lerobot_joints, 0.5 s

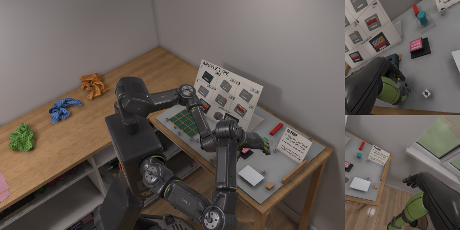R joints 120 71 -75 119 -88 98 -132, 391 -300 394, 0 0 -100, 100 0 0, 96, tips 15 -12 123, 21 106 124, 4 106 125, -13 107 122, -28 104 102. L joints 83 5 -106 100 -125 102 -44, 431 -4 47, 0 0 -100, -78 -63 0, 12, tips 15 -28 124, 15 -65 126, 6 -44 75, -10 -40 66, -21 -39 59. Torso joints 457. Base. Camera -121 -1043 1438, 22 70 -67, 92 -39 -11
{"right_j1.pos": 119.7, "right_j2.pos": 71.1, "right_j3.pos": -74.8, "right_j4.pos": 118.9, "right_j5.pos": -88.0, "right_j6.pos": 98.5, "right_j7.pos": -132.4, "right_grip.pos": 100, "right_thumb_x.pos": 14.9, "right_thumb_y.pos": -12.0, "right_thumb_z.pos": 123.1, "right_index_x.pos": 21.1, "right_index_y.pos": 105.6, "right_index_z.pos": 124.2, "right_middle_x.pos": 3.9, "right_middle_y.pos": 106.3, "right_middle_z.pos": 125.3, "right_ring_x.pos": -12.6, "right_ring_y.pos": 106.7, "right_ring_z.pos": 121.6, "right_little_x.pos": -28.2, "right_little_y.pos": 104.3, "right_little_z.pos": 102.2, "left_j1.pos": 83.0, "left_j2.pos": 5.1, "left_j3.pos": -105.5, "left_j4.pos": 100.1, "left_j5.pos": -125.4, "left_j6.pos": 102.4, "left_j7.pos": -43.5, "left_grip.pos": 12, "left_thumb_x.pos": 15.2, "left_thumb_y.pos": -27.9, "left_thumb_z.pos": 124.2, "left_index_x.pos": 15.1, "left_index_y.pos": -65.3, "left_index_z.pos": 125.8, "left_middle_x.pos": 6.2, "left_middle_y.pos": -43.7, "left_middle_z.pos": 74.5, "left_ring_x.pos": -10.0, "left_ring_y.pos": -40.2, "left_ring_z.pos": 66.0, "left_little_x.pos": -21.0, "left_little_y.pos": -38.7, "left_little_z.pos": 59.2, "t1.pos": 456.6, "forward.pos": 0.0, "left.pos": 0.0, "turn_left.pos": 0.0}

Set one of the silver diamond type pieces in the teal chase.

{"right_j1.pos": 119.8, "right_j2.pos": 71.1, "right_j3.pos": -74.7, "right_j4.pos": 118.9, "right_j5.pos": -88.0, "right_j6.pos": 98.5, "right_j7.pos": -132.4, "right_grip.pos": 100, "right_thumb_x.pos": 14.9, "right_thumb_y.pos": -12.0, "right_thumb_z.pos": 123.1, "right_index_x.pos": 21.1, "right_index_y.pos": 105.6, "right_index_z.pos": 124.3, "right_middle_x.pos": 3.9, "right_middle_y.pos": 106.3, "right_middle_z.pos": 125.3, "right_ring_x.pos": -12.6, "right_ring_y.pos": 106.7, "right_ring_z.pos": 121.6, "right_little_x.pos": -28.2, "right_little_y.pos": 104.3, "right_little_z.pos": 102.2, "left_j1.pos": 81.9, "left_j2.pos": 4.6, "left_j3.pos": -106.3, "left_j4.pos": 99.0, "left_j5.pos": -126.1, "left_j6.pos": 101.9, "left_j7.pos": -43.0, "left_grip.pos": 12, "left_thumb_x.pos": 15.4, "left_thumb_y.pos": -28.4, "left_thumb_z.pos": 124.0, "left_index_x.pos": 14.8, "left_index_y.pos": -65.9, "left_index_z.pos": 125.8, "left_middle_x.pos": 6.1, "left_middle_y.pos": -43.5, "left_middle_z.pos": 74.5, "left_ring_x.pos": -10.1, "left_ring_y.pos": -40.0, "left_ring_z.pos": 66.6, "left_little_x.pos": -20.7, "left_little_y.pos": -38.7, "left_little_z.pos": 59.2, "t1.pos": 456.6, "forward.pos": 0.0, "left.pos": 0.0, "turn_left.pos": 0.0}
